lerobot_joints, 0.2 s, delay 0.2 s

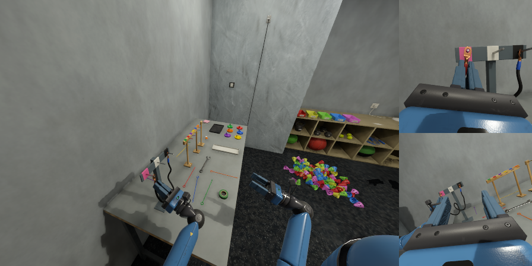R joints 51 9 98 107 -91 125, 491 -379 296, 67 69 27, 74 -62 -27, 70. L joints -40 16 85 -115 -84 -113, 560 71 306, 61 67 43, 79 -57 -22, 9. Torso joints 662. Base. Camera 118 -21 814, 84 -20 -50, -23 -97 0
{"right_j1.pos": 50.5, "right_j2.pos": 9.4, "right_j3.pos": 98.2, "right_j4.pos": 107.0, "right_j5.pos": -90.8, "right_j6.pos": 124.8, "right_grip.pos": 74, "left_j1.pos": -40.4, "left_j2.pos": 15.7, "left_j3.pos": 85.0, "left_j4.pos": -114.9, "left_j5.pos": -83.9, "left_j6.pos": -113.3, "left_grip.pos": 9, "t1.pos": 662.1, "forward.pos": 0.0, "left.pos": 0.0, "turn_left.pos": 0.0}

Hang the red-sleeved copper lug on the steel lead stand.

{"right_j1.pos": 50.5, "right_j2.pos": 9.4, "right_j3.pos": 98.2, "right_j4.pos": 107.0, "right_j5.pos": -90.8, "right_j6.pos": 124.8, "right_grip.pos": 74, "left_j1.pos": -37.2, "left_j2.pos": 15.4, "left_j3.pos": 84.9, "left_j4.pos": -114.6, "left_j5.pos": -81.2, "left_j6.pos": -111.5, "left_grip.pos": 0, "t1.pos": 662.2, "forward.pos": 0.0, "left.pos": 0.1, "turn_left.pos": 0.0}
